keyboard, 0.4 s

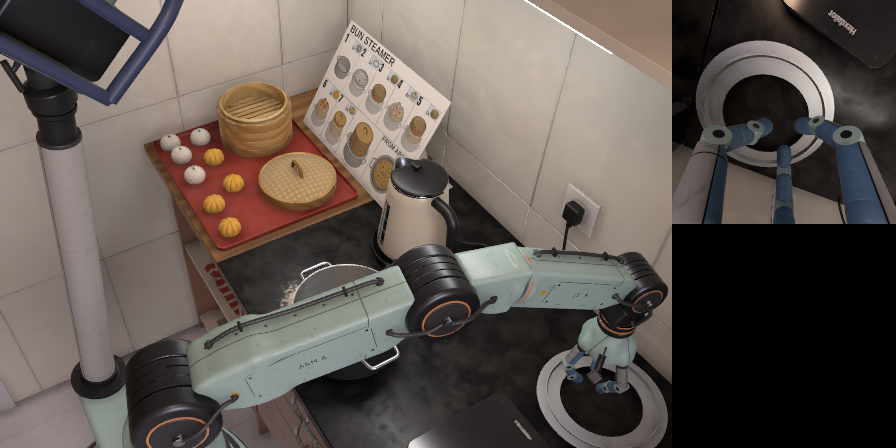R 453 1076 707, 0 100 -1, -49 0 87, 31, tips 0 -23 146, 20 11 146, -21 12 145. Base. Camera 1159, 0 70 71, 100 0 0

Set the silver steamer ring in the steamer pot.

> a5 r1 w9 e16 x2 thumb 0 -1 0 index 0 0 1 middle 1 0 0
